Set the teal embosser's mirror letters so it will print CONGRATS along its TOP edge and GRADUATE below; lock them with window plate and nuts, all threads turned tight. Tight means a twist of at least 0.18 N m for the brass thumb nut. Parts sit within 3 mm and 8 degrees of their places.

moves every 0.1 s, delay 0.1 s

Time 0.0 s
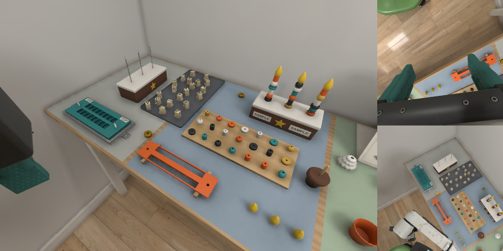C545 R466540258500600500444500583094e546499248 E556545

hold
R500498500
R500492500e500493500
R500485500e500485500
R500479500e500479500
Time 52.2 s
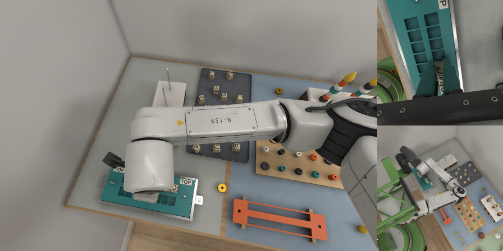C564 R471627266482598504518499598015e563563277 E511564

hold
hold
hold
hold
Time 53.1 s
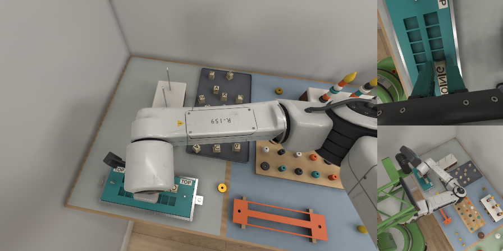C564 R472624266482598504520500598024e564561278 E511564

R527473518499520498500
R538481526499528498500
R543489529499532497500
R544496529498534497500
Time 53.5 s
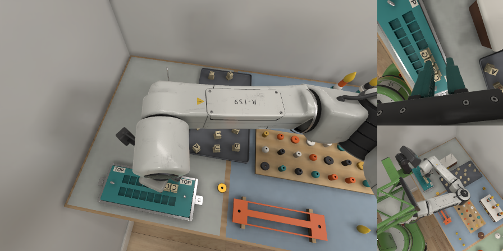C564 R484614275487599508550500587024e576557275 E511564

R541499528497534497500e529505483
R539500526497535498500
R538500525498535498500
R538500525498534498500
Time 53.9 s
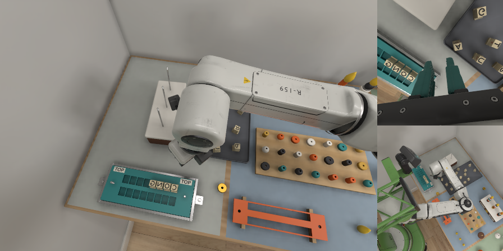C564 R502613286494599508586501551024e588559268 E511564

R538500524497534498500
R539500525496535499500
R540501526497534500500
R542504528497533500500
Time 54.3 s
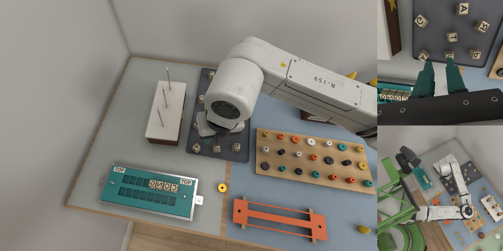C564 R518614297499600505600501501024e595560261 E511564

R542507528497532500500e511508485
R535514523498526500500
R526520517499519501500
R515520510499512500500
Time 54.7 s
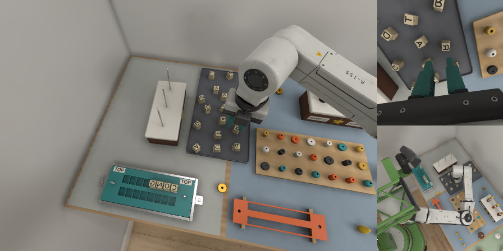C564 R534618308500600501592500460024e599564255 E511564

R506516504499507500500
R500509501
hold
hold
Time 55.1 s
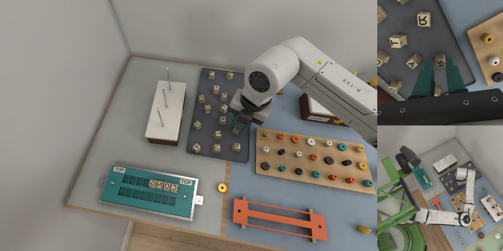C564 R537624310500600500588500452024e598566254 E511564

hold
hold
R500506500
R500513500
R500514500500501500500
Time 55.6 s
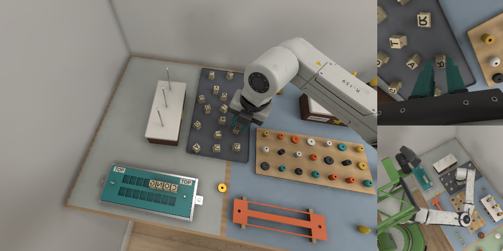C564 R537626310500600500588500452024e598567254 E511564

R500511500
R500506500
hold
hold
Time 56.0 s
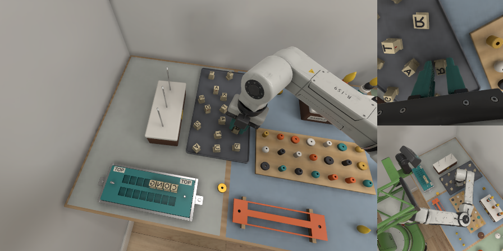C564 R537630310500600500587500451024e598569253 E511564

R500500500500500500484
hold
hold
R500499499
hold
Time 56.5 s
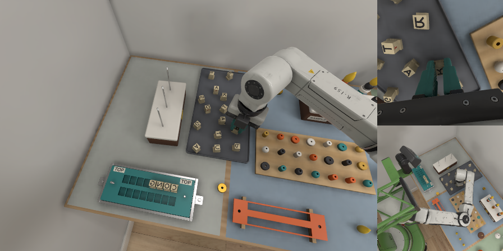C564 R537630310500600500587500451015e598569253 E511564

hold
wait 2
R500487500
R499474500500498500500
R493464496500493500500
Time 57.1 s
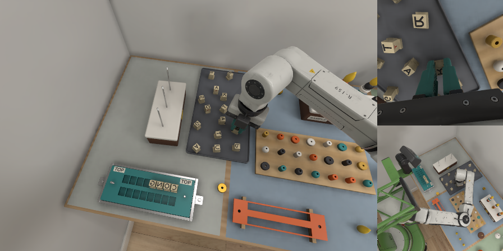C564 R537626310500600500587500452015e599566254 E511564

R484461490500486500500
R470467482500477500500
R458478475500470500500
R454490472500466500500e479496520
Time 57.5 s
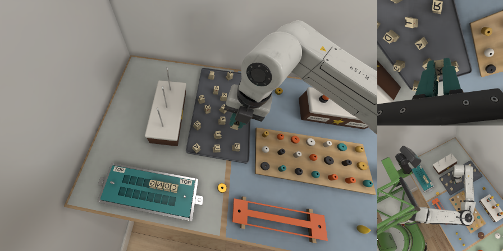C564 R528612304500600501597500476015e596559261 E511564

R455496472500466500500
R457499474500466500500
R458500475500465500500
R459500475499465500500
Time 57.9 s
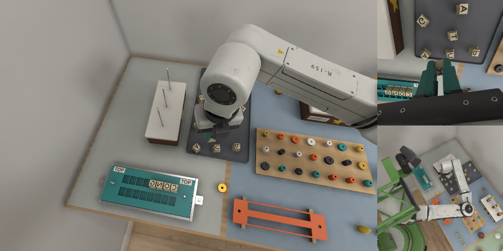C564 R509610293500600501596500526015e586558270 E511564

R459500475499465500500
R458499475500465500500
R458500474500466500500e462498517
R456501473500466500500
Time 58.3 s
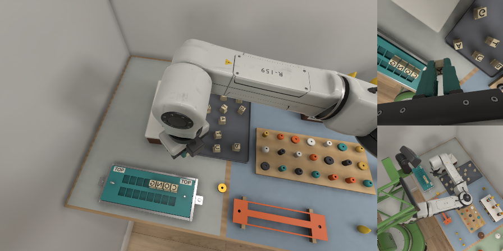C564 R491610282501600500570499571015e571555278 E511564

R453502472500466501500
R455507473500470501500
R460513475500476500500
R473521483500483500500
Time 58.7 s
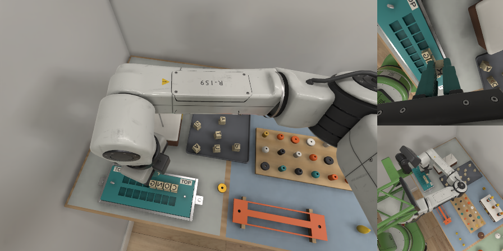C564 R472613271500600500531500595015e551555283 E511564

R487527490500490501500
R497525497500496501500
R500518499
R501509500
